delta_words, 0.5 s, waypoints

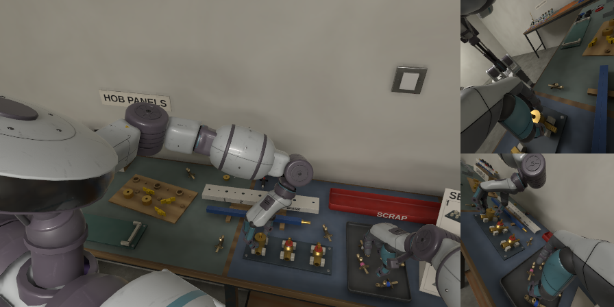R 371 856 655, -8 99 9, -19 -11 98, 28, tips 21 24 153, 22 91 155, 9 54 93. L 66 897 785, 0 100 1, 80 0 60, 27, tips 22 -34 153, 34 -80 155, 9 -85 155. Base. Camera 954, -2 59 81, 100 3 0

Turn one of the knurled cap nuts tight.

R right 0 close 1t500501500i500499500m500500500 L left 2 down 1 near 1 ccw 48 tipright 1 open 13t500508499i499491499m500493499 B500500500
